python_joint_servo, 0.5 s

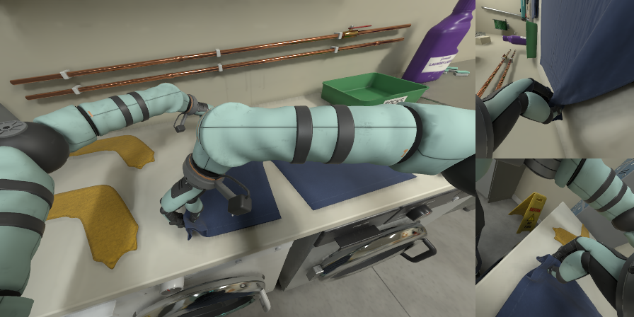R joints 120 25 -73 96 132 -64 -3, 368 175 40, -1 1 -100, -40 91 1, 0, tips 11 36 102, 18 47 105, 3 49 105. L joints 108 69 -90 69 117 -37 -42, 771 294 27, 54 26 -80, -49 87 -5, 0, tips 11 -39 101, 18 -50 104, 3 -50 104. Torso joints 106. Base. Head 15 24. Camera 253 25 331, 70 23 -67, 24 -97 -8
right.servo_j([2.095, 0.437, -1.278, 1.674, 2.303, -1.117, -0.057])
right.gripper.move(0.000)
right.move_thumb(0.011, 0.036, 0.102)
right.move_index(0.018, 0.047, 0.105)
right.move_middle(0.003, 0.049, 0.105)
left.servo_j([1.891, 1.198, -1.567, 1.205, 2.039, -0.647, -0.737])
left.gripper.move(0.000)
left.move_thumb(0.011, -0.039, 0.101)
left.move_index(0.018, -0.050, 0.104)
left.move_middle(0.003, -0.050, 0.104)
torso.move(0.106)
base.move(0.000, 0.000, 0.000)
head.move(0.260, 0.419)

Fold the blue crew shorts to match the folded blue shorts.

right.servo_j([2.134, 0.532, -1.203, 1.673, 2.437, -1.218, -0.051])
right.move_thumb(0.017, 0.065, 0.084)
right.move_index(0.016, 0.025, 0.093)
right.move_middle(0.004, 0.037, 0.099)
left.servo_j([1.962, 1.176, -1.594, 1.203, 1.982, -0.709, -0.661])
left.move_thumb(0.017, -0.066, 0.084)
left.move_index(0.017, -0.028, 0.094)
left.move_middle(0.004, -0.040, 0.099)
head.move(0.260, 0.421)
